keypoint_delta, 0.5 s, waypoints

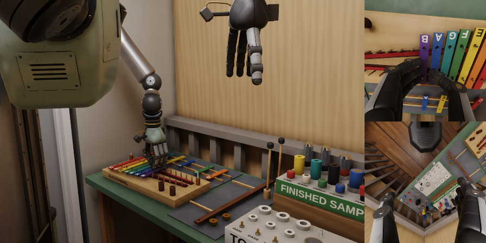R 132 65 679, 0 100 0, -4 0 100, 126, tips 0 -75 145, 23 74 147, 0 74 147, -23 74 147. L -119 455 1212, 0 100 0, -72 0 69, 13, tips 0 17 145, 23 -14 146, 0 -14 146, -23 -14 146. Base. Camera 531, -1 24 97, 100 3 0

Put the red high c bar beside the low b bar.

R500500500500500500500500500 L499493687498497514485501515t500500500i500501500m500501500r500500500 B500500500
